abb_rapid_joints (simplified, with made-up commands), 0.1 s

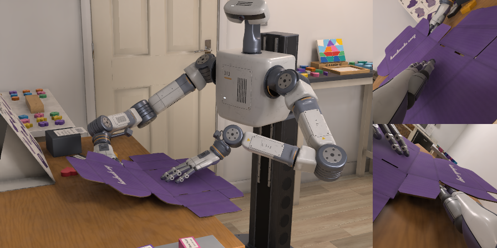R joints 52 25 -47 70 85 -54 -45, 668 -68 786, 14 28 -95, 42 86 31, 28, tips 56 104 75, 27 143 97, 4 150 106, -18 145 97, -40 122 85. L joints 27 51 -46 130 26 -64 39, 476 143 787, 18 -7 -98, -89 41 -20, 33, tips 55 -104 75, 26 -146 94, 4 -157 95, -18 -147 94, -39 -121 88. Torso joints 594. Base. Camera 1541 1381 1493, -62 -73 -28, -77 64 0
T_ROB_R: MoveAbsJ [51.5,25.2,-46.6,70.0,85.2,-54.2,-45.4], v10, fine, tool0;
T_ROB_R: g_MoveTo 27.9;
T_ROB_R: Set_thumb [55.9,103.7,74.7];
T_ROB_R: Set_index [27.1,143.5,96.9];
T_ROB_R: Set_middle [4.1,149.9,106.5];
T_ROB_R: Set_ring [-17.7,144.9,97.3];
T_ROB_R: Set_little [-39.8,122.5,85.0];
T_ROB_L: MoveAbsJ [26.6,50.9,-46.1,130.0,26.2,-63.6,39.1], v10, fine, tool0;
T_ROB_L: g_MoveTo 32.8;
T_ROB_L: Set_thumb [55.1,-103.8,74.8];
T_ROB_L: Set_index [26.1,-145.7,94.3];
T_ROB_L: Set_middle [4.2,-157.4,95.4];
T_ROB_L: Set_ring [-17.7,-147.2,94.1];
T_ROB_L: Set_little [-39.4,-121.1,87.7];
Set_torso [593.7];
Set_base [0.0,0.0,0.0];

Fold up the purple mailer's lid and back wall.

T_ROB_R: MoveAbsJ [51.7,25.1,-46.6,69.9,85.2,-54.4,-45.2], v20, fine, tool0;
T_ROB_R: g_MoveTo 28.1;
T_ROB_R: Set_thumb [56.4,103.7,73.7];
T_ROB_R: Set_index [27.1,143.8,96.5];
T_ROB_R: Set_middle [4.1,152.9,102.5];
T_ROB_R: Set_ring [-17.8,145.3,97.3];
T_ROB_L: MoveAbsJ [27.8,50.5,-46.9,128.8,28.9,-65.7,38.0], v80, fine, tool0;
T_ROB_L: g_MoveTo 18.0;
T_ROB_L: Set_thumb [55.6,-103.7,74.1];
T_ROB_L: Set_index [28.0,-142.4,95.7];
T_ROB_L: Set_middle [5.0,-151.4,101.4];
T_ROB_L: Set_ring [-17.6,-143.4,98.5];
T_ROB_L: Set_little [-40.3,-123.0,85.2];
